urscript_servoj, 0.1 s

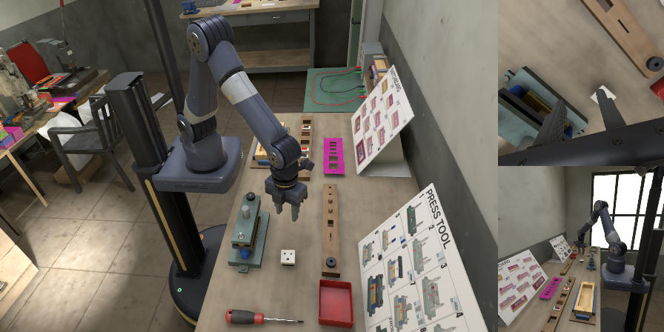R joints 38 36 95 0 50 80, 392 -263 980, 0 0 -100, 88 -47 0, 43. Torso joints 576. Base. Camera 481 -894 1680, -22 75 -62, 98 18 -12
servoj([0.6682, 0.6220, 1.6538, -0.0038, 0.8690, 1.3909])
rq_move(155)
set_torso([0.576])
set_base([0.000, 0.000, 0.0000])

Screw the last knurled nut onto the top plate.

servoj([0.6605, 0.7197, 1.5337, -0.0055, 0.8908, 1.0420])
